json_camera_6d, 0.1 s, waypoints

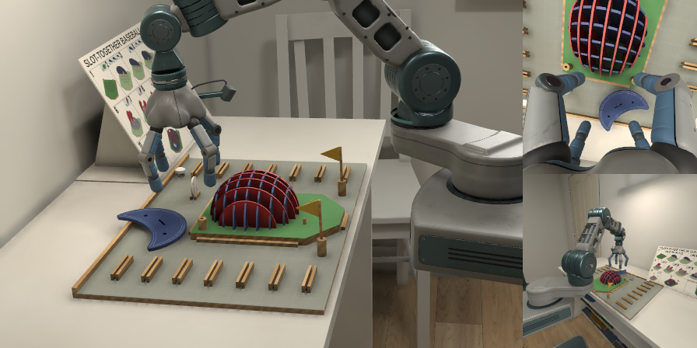R -136 -7 1561, 12 92 38, -71 35 -61, 113, tips 0 -67 158, 65 0 158, 0 65 158, -65 0 158. Base. Camera 1426, -5 -93 -36
{"arm": {"position": [-0.136, -0.007, 1.561], "rotation": [0.692, 0.195, -0.696, -0.712, 0.349, -0.610], "gripper": 0.113, "thumb": [0.000, -0.067, 0.158], "index": [0.065, 0.000, 0.158], "middle": [0.000, 0.065, 0.158], "ring": [-0.065, 0.000, 0.158]}, "base": [0.000, 0.000, 0.000]}

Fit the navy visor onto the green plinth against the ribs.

{"arm": {"position": [-0.179, 0.025, 1.590], "rotation": [0.889, 0.129, -0.440, -0.451, 0.410, -0.793], "gripper": 0.120, "thumb": [0.000, -0.069, 0.158], "index": [0.069, 0.000, 0.157], "middle": [0.000, 0.069, 0.158], "ring": [-0.069, 0.000, 0.158]}, "base": [0.000, 0.000, 0.000]}
